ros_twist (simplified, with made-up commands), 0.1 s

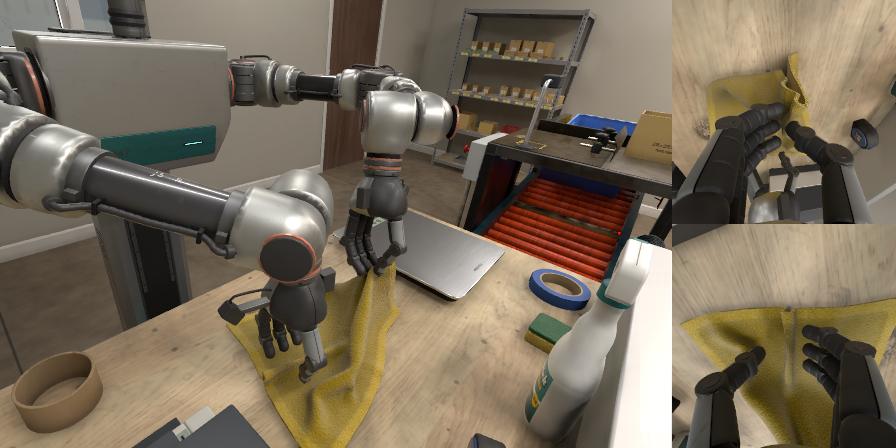R 658 -79 44, 0 0 -100, -98 20 0, 43, tips 0 -31 145, 23 29 147, 0 29 147, -23 29 147. L 660 94 124, 18 -17 -97, 98 3 18, 5, tips 0 11 145, 23 -9 146, 0 -12 148, -23 -9 146. Camera 912 -320 445, -56 68 -46, 74 67 8

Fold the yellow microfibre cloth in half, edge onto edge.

right_twist: {linear: {x: 0.000, y: 0.000, z: 0.000}, angular: {x: 0.00, y: 0.00, z: 0.00}}
right_gripper: {position: 0.046}
right_thumb: {thumb_x: 0.000, thumb_y: 0.000, thumb_z: 0.000}
right_index: {index_x: 0.000, index_y: 0.000, index_z: 0.000}
right_middle: {middle_x: 0.000, middle_y: 0.000, middle_z: 0.000}
right_ring: {ring_x: 0.000, ring_y: 0.000, ring_z: 0.000}
left_twist: {linear: {x: 0.000, y: 0.000, z: 0.000}, angular: {x: 0.00, y: 0.00, z: 0.00}}
left_gripper: {position: 0.000}
left_thumb: {thumb_x: 0.000, thumb_y: 0.000, thumb_z: 0.000}
left_index: {index_x: 0.000, index_y: 0.000, index_z: 0.000}
left_middle: {middle_x: 0.000, middle_y: 0.000, middle_z: 0.000}
left_ring: {ring_x: 0.000, ring_y: 0.000, ring_z: 0.000}
